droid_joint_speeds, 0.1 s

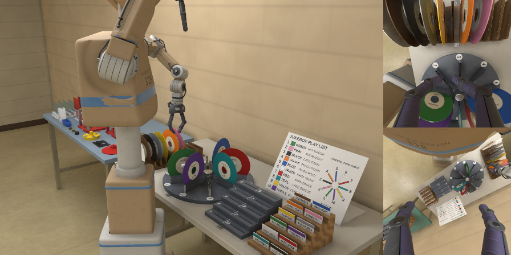R joints 160 -19 -123 50 60 106 -153, 236 57 790, 14 0 -99, 0 100 0, 126, tips 0 -74 146, 0 74 147. L joints 66 85 -107 116 -54 -16 -30, 184 467 233, -4 -3 -100, 82 58 -6, 18, tips 0 18 146, 0 -17 146. Torso joints 737. Base. Camera 237 -1470 880, 1 95 -31, 100 -2 -1

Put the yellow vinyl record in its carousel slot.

[-0.01, 0.00, -0.01, 0.00, 0.00, 0.00, 0.00, 0.00, 0.000, 0.000, 0.000, 0.000, 0.000, 0.000, -0.28, 0.52, -0.17, -0.20, 0.54, 0.17, -0.77, 0.86, 0.000, 0.000, 0.000, 0.000, 0.000, 0.000, 0.000, 0.000, 0.000, 0.00]
